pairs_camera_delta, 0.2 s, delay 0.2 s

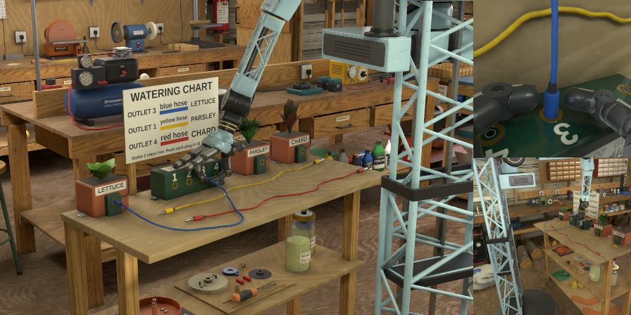R -98 78 2315, -35 94 -7, -65 -29 -70, 24, tips 0 -25 157, 30 125 156, 0 22 159, -30 123 159. Base. Camera 735, 0 -96 -27

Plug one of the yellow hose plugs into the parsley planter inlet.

position x=+8 y=-11 z=-2 grip=+1 thumb thumb_x=+0 thumb_y=+0 thumb_z=+1 index index_x=+0 index_y=+0 index_z=+0 middle middle_x=+0 middle_y=+1 middle_z=+1 ring ring_x=+0 ring_y=+2 ring_z=-2 | base forward=+0 left=+0 turn_left=+0.0
